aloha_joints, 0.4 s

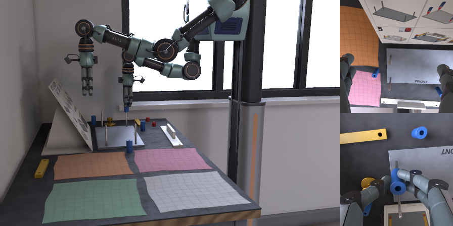R joints 1 -7 108 -7 -107 -92, 427 -202 129, 4 2 -100, 0 100 2, 12, tips 0 -15 145, 12 10 145, -12 18 147. L joints 44 -16 64 -12 -109 98, 613 100 242, 0 0 -100, 0 -100 0, 126, tips 0 75 145, 12 -74 147, -12 -74 147. Torso joints 856. Base. Camera 598 1539 426, -21 -96 -19, -98 22 1
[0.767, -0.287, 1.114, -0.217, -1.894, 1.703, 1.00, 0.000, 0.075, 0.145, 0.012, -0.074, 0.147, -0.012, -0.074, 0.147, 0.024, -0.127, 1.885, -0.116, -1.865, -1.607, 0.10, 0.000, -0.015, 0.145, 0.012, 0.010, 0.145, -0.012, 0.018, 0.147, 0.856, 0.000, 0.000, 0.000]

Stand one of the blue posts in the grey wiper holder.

[0.767, -0.287, 1.114, -0.217, -1.894, 1.703, 1.00, 0.000, 0.075, 0.145, 0.012, -0.074, 0.147, -0.012, -0.074, 0.147, 0.014, -0.122, 1.860, -0.110, -1.830, -1.602, 0.00, 0.000, -0.006, 0.141, 0.012, 0.007, 0.144, -0.012, 0.006, 0.142, 0.856, 0.000, 0.000, 0.000]
